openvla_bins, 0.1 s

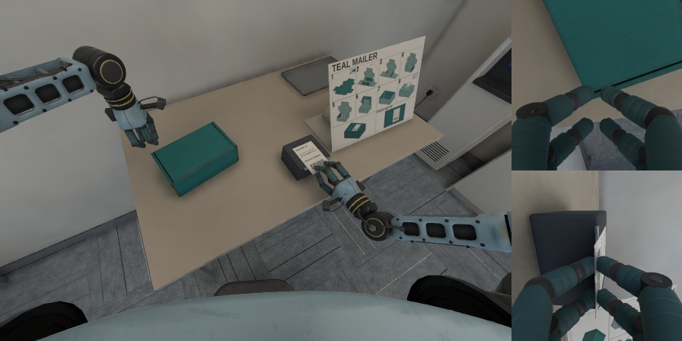R 209 -8 640, -46 -66 59, -7 -64 -76, 0, tips 18 -6 130, 19 6 131, -19 6 130, -19 -6 130. L -315 -90 599, 0 54 84, 28 80 -52, 5, tips 18 11 131, 19 -10 131, -19 -11 131, -19 11 131. Base. Head -3 57. Camera 609, 0 -54 -84

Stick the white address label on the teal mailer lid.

128 126 124 127 129 128 0 128 128 128 128 128 128 128 128 128 128 128 128 128 128 128 128 128 128 12 128 128 128 128 128 128 128 128 128 128 128 128 128 128 128 128 128
